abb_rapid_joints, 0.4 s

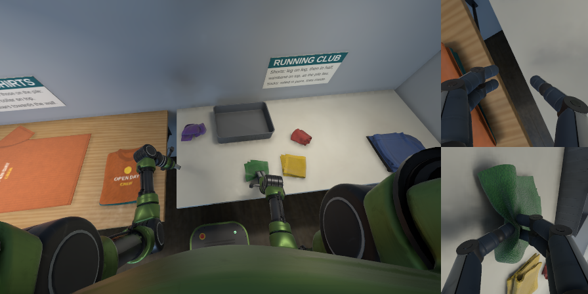R joints 13 -18 89 1 -66 -14, 412 -270 845, 71 1 -71, 71 1 71, 0, tips 0 -7 141, 12 10 145, -12 8 144. L joints 9 2 84 32 -94 43, 518 226 916, 37 0 -93, -49 -85 -20, 46, tips 0 32 146, 12 -31 147, -12 -31 147. Torso joints 827. Base. Camera 97 -7 1815, 48 -5 -87, -11 -99 0
T_ROB_R: MoveAbsJ [12.7,-18.4,89.1,1.1,-65.9,-13.7], vmax, fine, tool0;
T_ROB_R: g_MoveTo 0.0;
T_ROB_R: Set_thumb [0.0,-7.1,141.5];
T_ROB_R: Set_index [11.5,9.9,144.9];
T_ROB_R: Set_middle [-11.5,7.8,144.1];
T_ROB_L: MoveAbsJ [9.4,2.5,84.1,32.3,-93.7,42.5], vmax, fine, tool0;
T_ROB_L: g_MoveTo 45.7;
T_ROB_L: Set_thumb [0.0,31.9,145.6];
T_ROB_L: Set_index [11.5,-30.9,146.8];
T_ROB_L: Set_middle [-11.5,-30.9,146.6];
Set_torso [827.4];
Set_base [0.0,0.0,0.0];

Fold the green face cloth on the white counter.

T_ROB_R: MoveAbsJ [12.9,-18.8,88.6,1.2,-64.5,-14.0], vmax, fine, tool0;
T_ROB_R: Set_thumb [0.0,15.3,128.3];
T_ROB_R: Set_index [11.5,-11.1,134.6];
T_ROB_R: Set_middle [-11.5,-10.7,134.7];
T_ROB_L: g_MoveTo 45.6;
T_ROB_L: Set_thumb [0.0,32.3,145.6];
T_ROB_L: Set_index [11.5,-30.7,146.7];
T_ROB_L: Set_middle [-11.5,-31.2,146.6];
